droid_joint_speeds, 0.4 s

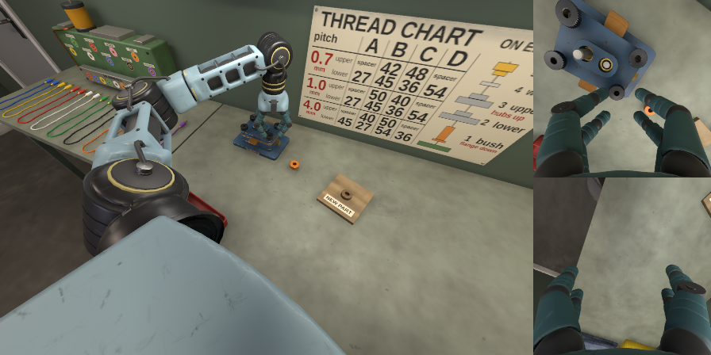R joints 168 50 -147 116 -47 87 172, 376 -249 269, -1 0 -100, 66 75 -1, 112, tips 19 -66 131, 19 66 131, -19 66 131, -19 -66 131. L joints 58 72 -48 98 -98 102 -21, 460 408 107, 0 0 -100, 74 -67 0, 33, tips 18 24 131, 19 -25 131, -19 -25 131, -19 25 131. Torso joints 683. Base. Head 47 52. Camera 104 55 515, 42 44 -79, 73 -68 0

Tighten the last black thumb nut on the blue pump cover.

[0.00, 0.00, 0.00, 0.00, 0.00, 0.00, 0.00, 0.00, 0.000, 0.000, 0.000, 0.000, 0.000, 0.000, 0.000, 0.000, 0.000, 0.000, 0.000, 0.000, -0.10, -0.02, 0.04, 0.02, -0.03, -0.04, 1.73, 0.71, 0.000, 0.000, 0.000, 0.000, 0.000, 0.000, 0.000, 0.000, 0.000, 0.000, 0.000, 0.000, 0.000, 0.000, 0.000, 0.000, 0.00, 0.00]
